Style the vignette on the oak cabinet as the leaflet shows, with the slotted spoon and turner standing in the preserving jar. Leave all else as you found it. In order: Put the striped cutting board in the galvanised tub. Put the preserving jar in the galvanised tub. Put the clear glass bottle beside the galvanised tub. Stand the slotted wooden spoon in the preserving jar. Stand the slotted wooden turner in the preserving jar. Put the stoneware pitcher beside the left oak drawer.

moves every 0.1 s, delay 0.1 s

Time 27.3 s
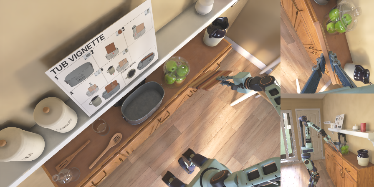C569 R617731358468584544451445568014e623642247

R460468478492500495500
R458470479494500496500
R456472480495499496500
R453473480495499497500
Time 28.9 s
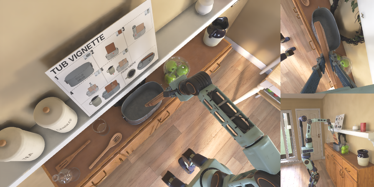C569 R532702329482595527445468577014e597636240

R464502493
R479501496
R492500498
hold
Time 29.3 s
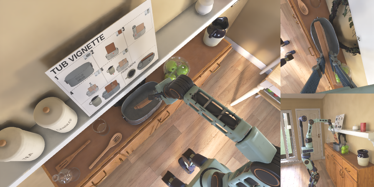C569 R521703327481595526445467577014e596638245

hold
hold
R498509502501500500500
R495520505
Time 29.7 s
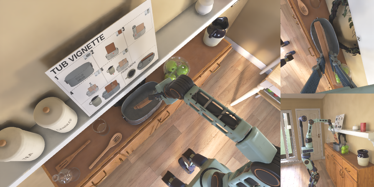C569 R521705327481594527445467577014e596638246

R493529507501500500500
R492532509502500500500
R492534510501500500500
R491533511
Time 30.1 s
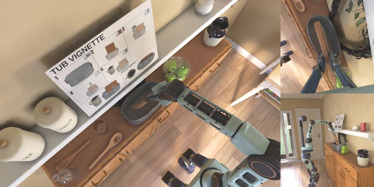C569 R518719331482594528445466576014e595640253

R491531513499500500500e496513529
R491529513499500499500e495514530
R492526512499500499500
R494523509499499500500
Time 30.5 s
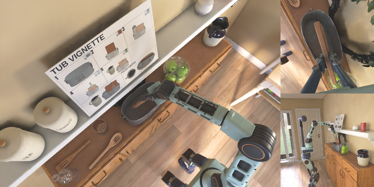C569 R514733337484595526444469577014e592646265

R497517505499499500500
R499512503
R499506501500500500500
R500506500500501499511
